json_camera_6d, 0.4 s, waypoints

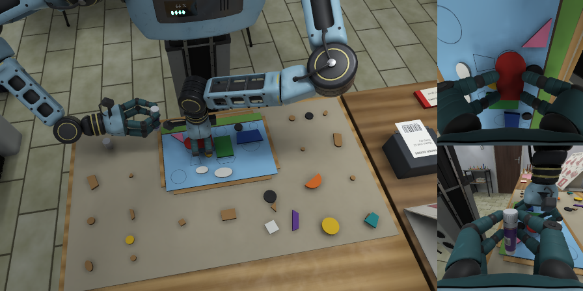R -181 -86 857, 93 -20 30, 33 81 -49, 16, tips 19 -16 131, 19 17 130, -19 17 131, -19 -16 130. L -53 -9 910, 2 50 86, -16 -85 50, 29, tips 19 23 109, 19 -22 109, -19 -22 109, -19 23 109. Base. Camera 805, -2 -50 -86
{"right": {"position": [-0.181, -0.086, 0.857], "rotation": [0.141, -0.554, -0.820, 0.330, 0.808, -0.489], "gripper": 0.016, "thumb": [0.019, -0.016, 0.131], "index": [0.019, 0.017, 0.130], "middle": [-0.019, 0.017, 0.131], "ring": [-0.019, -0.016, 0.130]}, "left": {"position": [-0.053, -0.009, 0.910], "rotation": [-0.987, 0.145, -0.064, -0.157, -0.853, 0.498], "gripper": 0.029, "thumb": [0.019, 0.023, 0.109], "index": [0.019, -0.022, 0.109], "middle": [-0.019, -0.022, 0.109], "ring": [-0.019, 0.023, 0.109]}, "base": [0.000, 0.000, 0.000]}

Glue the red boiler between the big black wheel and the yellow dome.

{"right": {"position": [-0.180, -0.087, 0.858], "rotation": [0.143, -0.555, -0.820, 0.331, 0.807, -0.489], "gripper": 0.001, "thumb": [0.019, 0.007, 0.120], "index": [0.019, -0.020, 0.107], "middle": [-0.018, -0.019, 0.108], "ring": [-0.018, 0.019, 0.107]}, "left": {"position": [-0.051, -0.008, 0.911], "rotation": [-0.987, 0.145, -0.064, -0.158, -0.852, 0.499], "gripper": 0.014, "thumb": [0.019, 0.020, 0.107], "index": [0.019, -0.019, 0.107], "middle": [-0.019, -0.019, 0.107], "ring": [-0.019, 0.020, 0.107]}, "base": [0.000, 0.000, 0.000]}
